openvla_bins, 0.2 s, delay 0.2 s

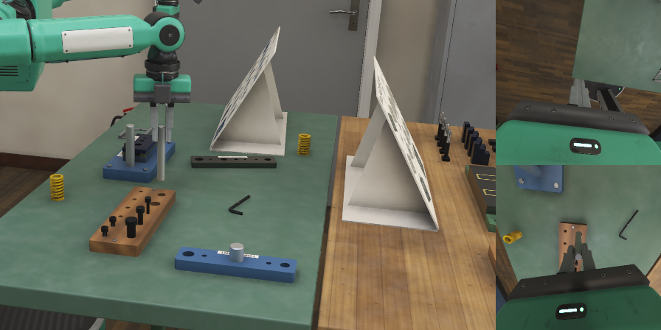R -174 -61 1433, -5 94 33, 99 1 14, 15. L -249 -376 2202, -5 94 34, -14 33 -93, 0. Base. Camera 582, 5 -94 -34

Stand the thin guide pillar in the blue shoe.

121 111 160 128 114 123 0 128 128 128 128 128 128 0 128 128 128
